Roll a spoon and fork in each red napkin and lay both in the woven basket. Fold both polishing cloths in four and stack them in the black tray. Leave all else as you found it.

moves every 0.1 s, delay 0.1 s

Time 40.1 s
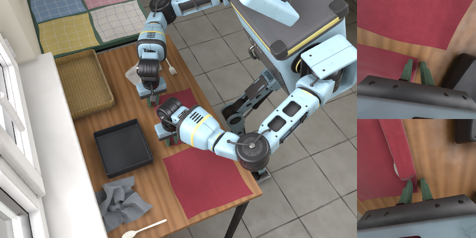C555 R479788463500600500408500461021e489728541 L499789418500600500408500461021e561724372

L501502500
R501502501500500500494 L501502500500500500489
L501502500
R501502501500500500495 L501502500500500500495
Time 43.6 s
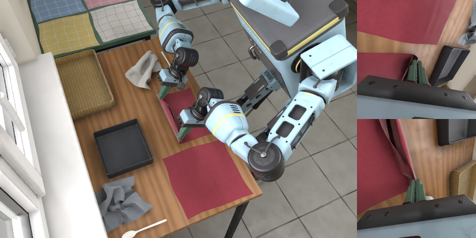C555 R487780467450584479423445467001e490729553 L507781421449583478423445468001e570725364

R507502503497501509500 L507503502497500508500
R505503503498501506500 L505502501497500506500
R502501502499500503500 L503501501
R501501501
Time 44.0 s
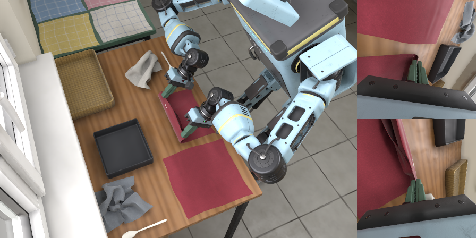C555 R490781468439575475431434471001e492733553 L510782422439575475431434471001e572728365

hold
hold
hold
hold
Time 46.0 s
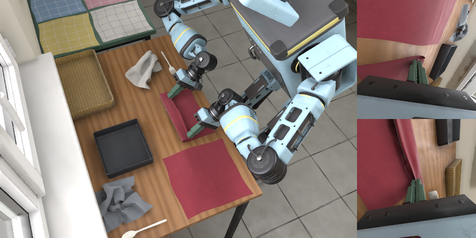C555 R495785471432567471438426474001e494737553 L515785424431567472438426475001e573733366

hold
hold
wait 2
R503498501501500499500 L502498502501500499500
R505497502501500498503 L504497502501500498503
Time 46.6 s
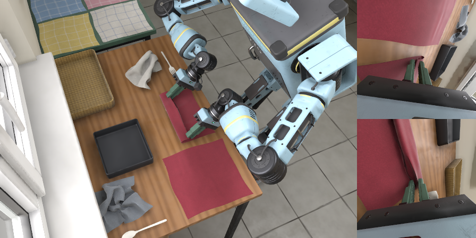C555 R495785471432567471438426474011e494737554 L515785424431567471438426474011e573733366

R506495502501500497500 L506495502501501497503
R506494503502500496500 L507494503502501495500
R504492502504500492500 L504492502503500492500
R502492501505500489505 L501492501504499489505
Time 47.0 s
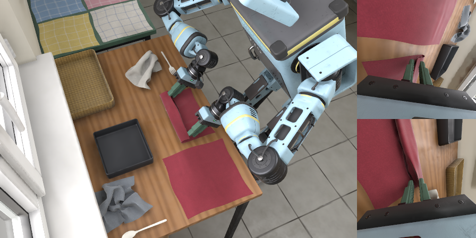C555 R498783472435570472435429473014e493736554 L517784425435571473435429473014e573732366

R500492499506500486500 L499492500506500486500
R498493499506500485500 L499492499507500484500
R497495499506500484500 L497495499507500484500
R496498498507500483500 L495498498507500484500e496487498
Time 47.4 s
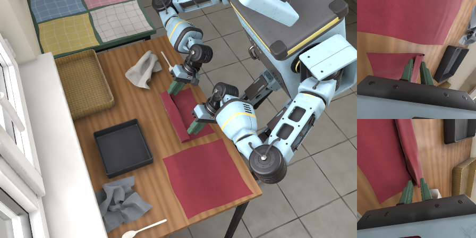C555 R498779472449584479423445467019e492732554 L517780425450584479423446468019e572727364

R492500496507500483500e495488496 L492500497507500483500
R489500495506500484500 L489499496507500484500
R489499495505500486500 L489499496506500487500
R492500496504500490500 L491499497504500490500
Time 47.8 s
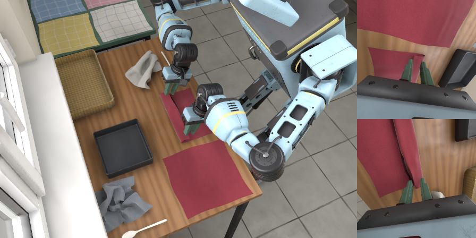C555 R494779470471595488412469463019e490727552 L514780424472595488412469463019e570723364

R495500498502500495500 L495499499502500495500
hold
hold
hold
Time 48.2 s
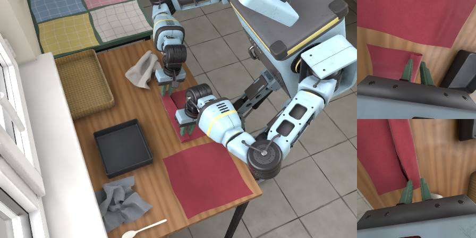C555 R492779469481598492410479462019e489727551 L512779423481598492410479462019e568722365

R496503499502500496500 L496503498502500496500
R493506497503500492500 L492507497504500492500
R492510496504500489500 L491510497505500489500
R493513497505500489500 L493513498505500488500
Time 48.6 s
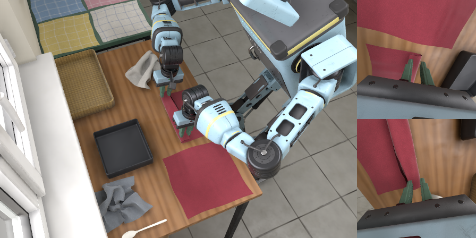C555 R491780469486599494409485462019e489727550 L510781422486599495409485462019e567722366

R496515498503500492500 L496514499503500492500
R499515499501500495500 L498514499501500496500
R500513501501500498500 L499512500501500498500
R499510501501500499500 L500510500
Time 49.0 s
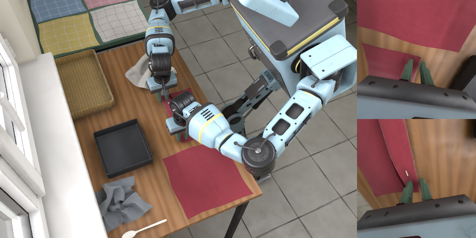C555 R489786468499600499408499461019e490729547 L508787422499600499408499461019e565725369

L500506500
R500502500
hold
hold
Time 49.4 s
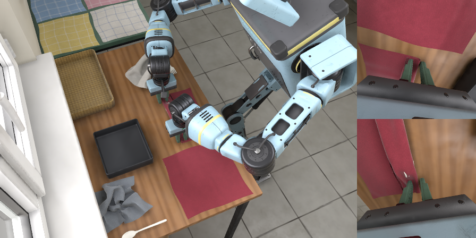C555 R489789468500600500408500461019e490730546 L508789422500600500408500461019e565726369

hold
R501501500500500500494 L501503500500500500494
R501501500500500500489 L501503500500500500489
R501501500 L502503500
R501501501500500500495 L502503500500500500495
R502501501
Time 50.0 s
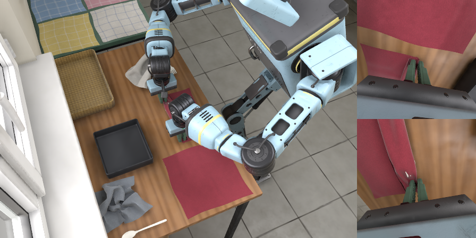C555 R489789468500600500408500461007e490730546 L508789422500600500408500461008e565726369

L502503499
hold
hold
hold
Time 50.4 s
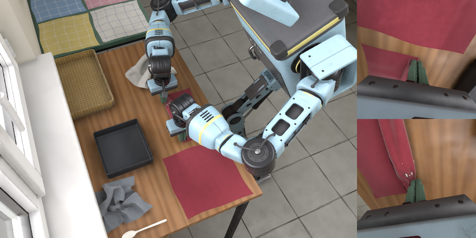C555 R490789468500600500408500461001e490730547 L509789422499600501408500462002e565726369

R500499501499500502500 L502501499499500501500
R501496501498500505500 L502498500498500504500
R501492501497500507500 L502494500496500507500
R501490501497500509500 L503491500495500509500
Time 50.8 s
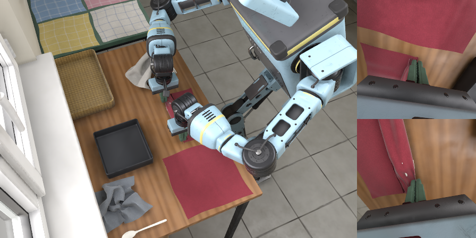C555 R490787468496600498408495461001e490730548 L509788422495600499408495462002e566726368

R503490501496500513500 L504490500495500512500
R504490502494500515500 L505490501494500515500e507494492
R505491503493500516500 L506491502493500516500
R507492504494500516500e500498507 L507493503493500515500
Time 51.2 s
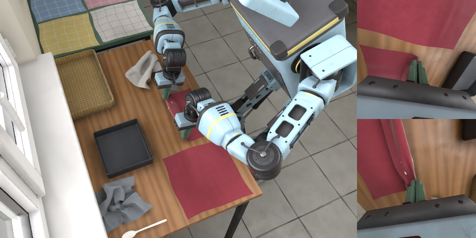C555 R491783469477597490411475462001e490729551 L511784423476597490411474463002e569724365

R509494504494501516500 L509494503493500515500
R509495504494500515500 L510495503494500515500
R511497505495500514500 L511497504494500514500
R511498505495500513500 L511499504494500513500
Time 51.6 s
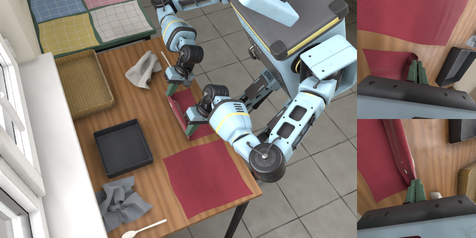C555 R495780471455587481419452466001e491730554 L515781424455588482419452466002e571725364

R511500504495500512500 L510500504494500512500
R510501504496500510500 L510501503495499510500
R508502504497501508500 L509502503496499508500
R506503503498501506500 L507502503498500506500
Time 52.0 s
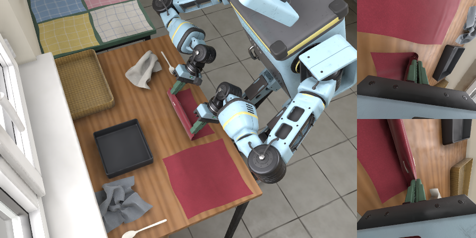C555 R500780472442577475429437470001e492734554 L519781426442577475429437470002e572729365

R503502502499500504500 L504502501499500503500
L501501499499500501500
hold
hold
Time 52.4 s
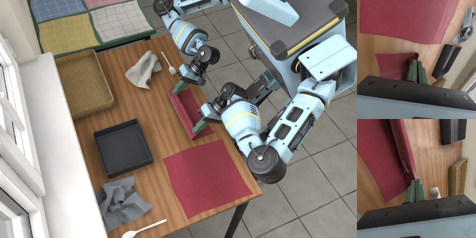C555 R501781473438574474432433471001e493736553 L520781427438574474431433471002e572731366

R500501500499500504500 L500501500498500504500
R500501500497500508500e501503496 L500502500497500509500e498504503
R501503501495501513500 L501503500495500513500
R501503501494501516500 L501503500493500515500
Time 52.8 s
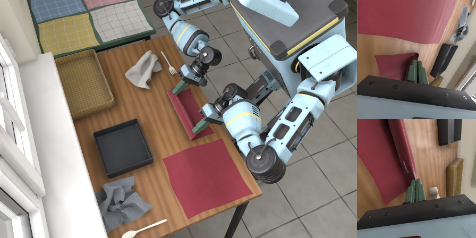C555 R501781473433568472437427473001e493737553 L520782427432568472438427474002e572732366

R502504502495500513500 L503504501494500512500
R503503502497500507500 L504503501497500508500
R506503503498500504500 L506503502498500504500
R507503503 L508504502
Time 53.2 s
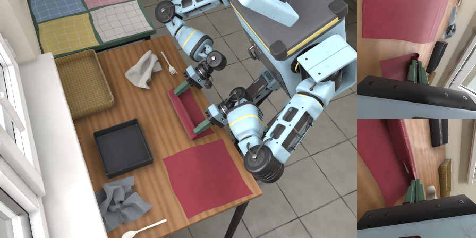C555 R502783474423555467449416479001e495741551 L522783427422554468450416479002e571737369

R508504504 L508503503
R507503504501501498500 L508503503501499499500
R506502503 L507503502501499498500
R504502502501500499500 L505502501
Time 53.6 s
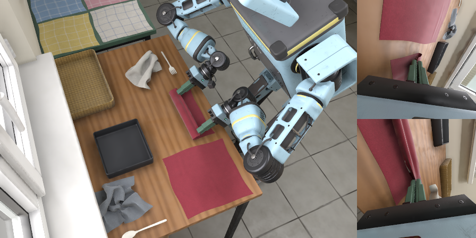C555 R505784475423555468449416479001e496743551 L525784429423555468450416478002e572739370

R502501502501500499500 L502501500500500499500
hold
R500500501
Re498498498
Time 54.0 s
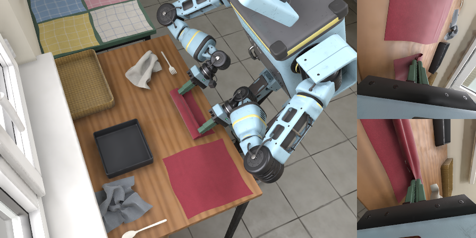C555 R507784475424556468448417478001e497744551 L526785429423556468449417478002e572740370

hold
R499500500
hold
hold
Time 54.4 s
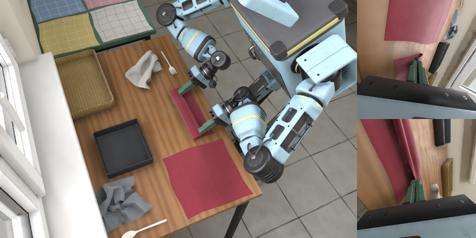C555 R507784475424556468448417478001e496743550 L526785429423556468449417478002e572740370

hold
hold
hold
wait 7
R501501501 L502501500500500499500
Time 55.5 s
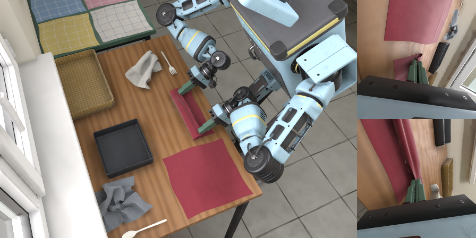C555 R507784475424556468448417478001e496743550 L526785429423556468449417478002e572740370

R502501502501500499500 L503501501501500498500
R503502502501500498500 L503501501501500498500
R503502502501500497500 L503502501501500498500
hold
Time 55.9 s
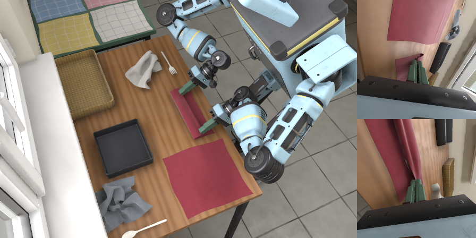C555 R508785476425558468447418477001e496743550 L527785430424558469447418478002e572740370

hold
hold
R500500500500501500514 L500500499500500499514
R500500500500501500510 L500500499500500499510
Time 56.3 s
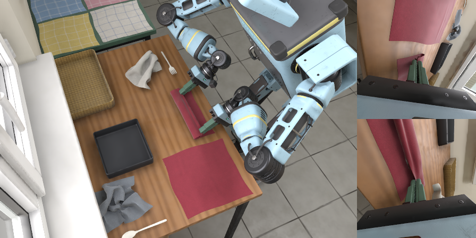C555 R508785476426559468446419477001e497744550 L527786430425559469446419477004e573740370

R500500500 L501501500
hold
hold
L501502500500500500500
